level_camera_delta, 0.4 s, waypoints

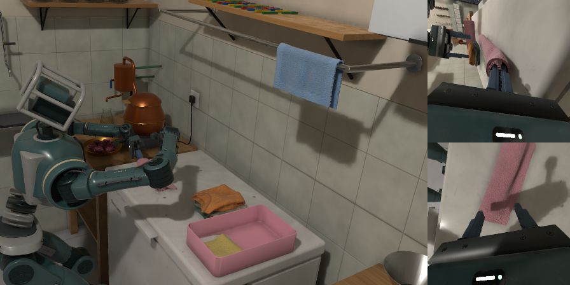R -152 844 1665, -16 93 34, 48 -23 84, 67. L -262 896 1840, 49 38 -78, -8 91 40, 3. Base. Camera 927, 3 39 92, 100 -8 0

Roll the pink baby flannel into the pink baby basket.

R495500510481521501509 L500500499499500500501 B500500500
